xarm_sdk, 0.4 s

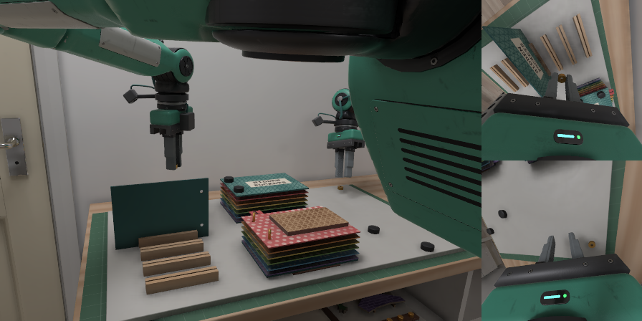R 678 -254 924, -29 17 -94, 96 5 -28, 29. L 627 241 1005, 1 0 -100, 80 -60 1, 16. Base. Camera -116 355 1211, 91 -33 -26, -34 -94 2
right.set_servo_cartesian([678.3, -253.5, 923.6, -163.2, -10.0, 90.0])
right.set_gripper_position(221)
left.set_servo_cartesian([627.0, 241.0, 1005.4, 179.5, -0.5, 53.4])
left.set_gripper_position(124)
base.move(0.0, 0.0, 0.0)

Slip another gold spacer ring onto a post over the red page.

right.set_servo_cartesian([720.9, -279.4, 915.2, -175.8, -3.3, 101.5])
left.set_servo_cartesian([548.0, 175.6, 1014.3, 179.7, -0.2, 56.2])
left.set_gripper_position(91)
